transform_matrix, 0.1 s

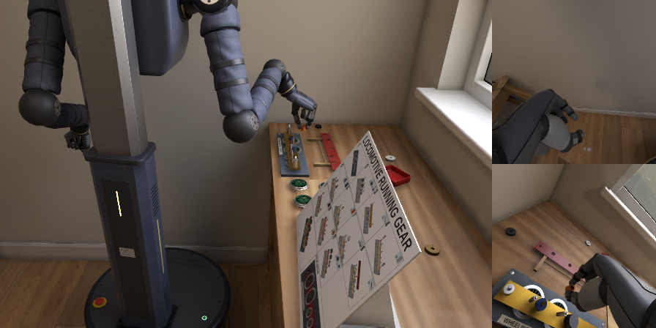R 283 -473 855, -1 -2 -100, 13 -99 2, 1, tips 16 36 124, 16 59 125, 6 45 63, -10 43 56, -22 42 50. L 204 317 707, 0 0 -100, -70 -72 0, 10, tips 15 -29 124, 15 -64 126, 6 -44 74, -10 -40 66, -22 -39 59. Base. Camera -1017 -492 1418, 86 14 -49, 17 -99 1
right matrix: 0.992 0.126 -0.011 0.283 0.126 -0.992 -0.019 -0.473 -0.013 0.017 -1.000 0.855; gripper: 0.001; thumb: 0.016 0.036 0.124; index: 0.016 0.059 0.125; middle: 0.006 0.045 0.063; ring: -0.010 0.043 0.056; little: -0.022 0.042 0.050
left matrix: 0.716 -0.698 -0.002 0.204 -0.698 -0.716 -0.003 0.317 0.001 0.004 -1.000 0.707; gripper: 0.010; thumb: 0.015 -0.029 0.124; index: 0.015 -0.064 0.126; middle: 0.006 -0.044 0.074; ring: -0.010 -0.040 0.066; little: -0.022 -0.039 0.059
base: 0.000 0.000 0.000

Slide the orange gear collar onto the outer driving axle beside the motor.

right matrix: 0.970 0.242 -0.008 0.314 0.242 -0.970 -0.020 -0.441 -0.013 0.017 -1.000 0.853; gripper: 0.000; thumb: 0.018 0.048 0.120; index: 0.018 0.048 0.121; ring: -0.010 0.044 0.056; little: -0.021 0.042 0.051
left matrix: 0.716 -0.698 -0.002 0.204 -0.698 -0.716 -0.003 0.317 0.001 0.003 -1.000 0.707; index: 0.015 -0.064 0.125; little: -0.021 -0.039 0.059
